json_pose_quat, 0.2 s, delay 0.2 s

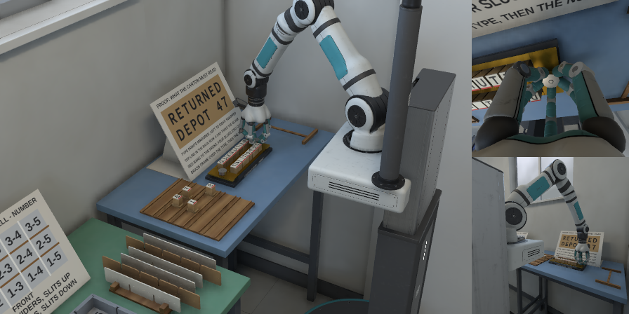R 530 -191 45, 0 0 -100, -93 -37 0, 22, tips 0 -18 145, 19 -7 146, 13 15 145, -9 17 145, -18 -6 146. Base. Camera -391 1678 1220, 41 -76 -51, -88 -47 -1
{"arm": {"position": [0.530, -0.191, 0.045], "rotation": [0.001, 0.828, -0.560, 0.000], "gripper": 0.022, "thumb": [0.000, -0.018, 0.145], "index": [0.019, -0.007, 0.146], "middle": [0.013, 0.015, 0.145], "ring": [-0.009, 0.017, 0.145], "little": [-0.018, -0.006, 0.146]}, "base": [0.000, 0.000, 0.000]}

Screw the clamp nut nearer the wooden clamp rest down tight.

{"arm": {"position": [0.530, -0.192, 0.045], "rotation": [0.001, 0.795, -0.606, 0.000], "gripper": 0.008, "thumb": [0.000, 0.004, 0.131], "index": [-0.014, 0.005, 0.119], "middle": [-0.010, -0.009, 0.122], "ring": [0.008, -0.012, 0.121], "little": [0.015, 0.004, 0.119]}}
